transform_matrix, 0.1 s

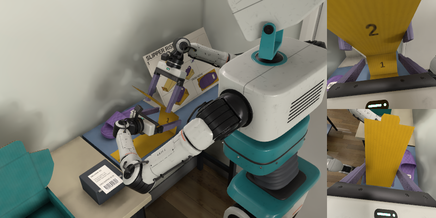R 487 104 161, -3 57 -82, 100 6 0, 111. L 490 59 69, 7 -95 -31, -100 -7 0, 126. Base. Camera -398 766 964, 63 -49 -60, -65 -76 -6
right matrix: -0.051 0.998 -0.031 0.487 0.821 0.059 0.568 0.104 0.569 0.003 -0.822 0.161; gripper: 0.111
left matrix: 0.017 -0.997 0.069 0.490 -0.306 -0.071 -0.949 0.059 0.952 -0.005 -0.307 0.069; gripper: 0.126
base: 0.000 0.000 0.000

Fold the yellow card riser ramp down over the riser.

right matrix: -0.054 0.998 -0.029 0.487 0.818 0.061 0.571 0.105 0.572 0.007 -0.820 0.161; gripper: 0.100
left matrix: 0.017 -0.997 0.070 0.490 -0.306 -0.071 -0.949 0.061 0.952 -0.005 -0.306 0.069
